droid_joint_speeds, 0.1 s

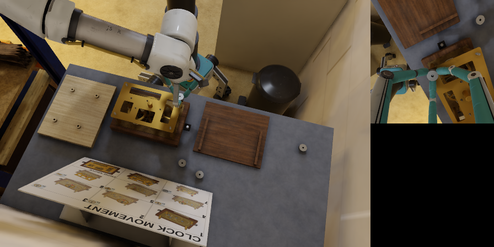R joints 90 91 -115 119 -103 69 -26, 308 -402 89, 0 -1 -100, -55 -83 1, 18, tips 0 -15 199, 14 8 199, -13 9 199. Torso joints 523. Base. Camera 573 -717 872, -23 30 -93, 79 61 0

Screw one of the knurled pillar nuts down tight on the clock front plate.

[-0.13, 0.00, 0.13, -0.01, 0.02, 0.00, 2.02, 0.98, 0.000, 0.000, 0.000, 0.000, 0.000, 0.000, 0.000, 0.000, 0.000, 0.000, 0.000, 0.000, 0.00]
